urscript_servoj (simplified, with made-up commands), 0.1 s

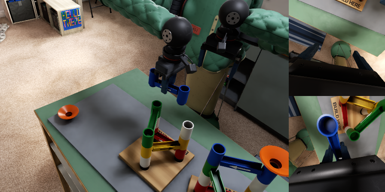R joints 111 14 -96 93 -70 88 -7, 722 145 239, 0 -1 -100, 100 -10 0, 23. L joints 113 59 -87 128 -67 100 -109, 555 239 276, 0 0 -100, 0 -100 0, 110. Torso joints 517. Camera 1279 436 742, -62 -43 -66, -61 79 6
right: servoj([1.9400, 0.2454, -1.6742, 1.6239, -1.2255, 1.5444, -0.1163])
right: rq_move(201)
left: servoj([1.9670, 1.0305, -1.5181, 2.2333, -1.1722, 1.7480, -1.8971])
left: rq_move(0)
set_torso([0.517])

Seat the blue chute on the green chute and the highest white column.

right: servoj([1.9440, 0.1442, -1.6632, 1.4439, -1.2145, 1.5781, -0.1867])
right: rq_move(255)
left: servoj([1.9692, 1.0281, -1.5169, 2.2319, -1.1699, 1.7491, -1.8954])
set_torso([0.515])
